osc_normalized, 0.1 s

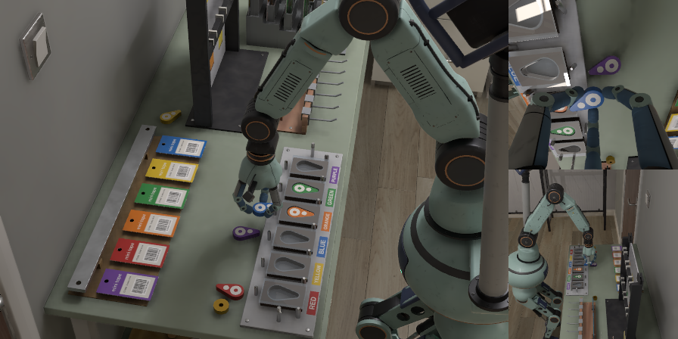R 379 -3 863, 1 0 -100, 81 -59 0, 33, tips 0 -25 147, 20 12 147, -22 12 147. Base. Camera 163 1198 2121, 14 -72 -68, -98 -18 0

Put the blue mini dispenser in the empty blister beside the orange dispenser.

[-0.109, 0.066, 0.002, -0.002, -0.005, -0.168, 0.74, 0.000, 0.000, 0.000, 0.000, 0.000, 0.000, 0.000, 0.000, 0.000, 0.000, 0.000, 0.000]
